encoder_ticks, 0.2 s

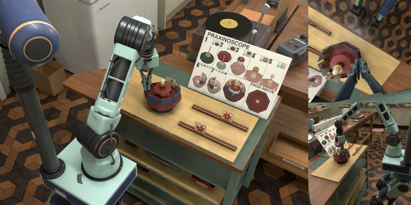R joints 14 26 33 106 -18 52 -18, 484 101 945, 0 0 -100, -71 71 0, 2. Torso joints 327. Base. Camera -506 -549 1996, 61 38 -70, 53 -85 0
2210,2346,2428,3259,1847,2644,1849,2,327,0,0,2048

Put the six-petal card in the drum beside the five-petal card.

2208,2349,2425,3263,1844,2635,1853,0,327,0,0,2048
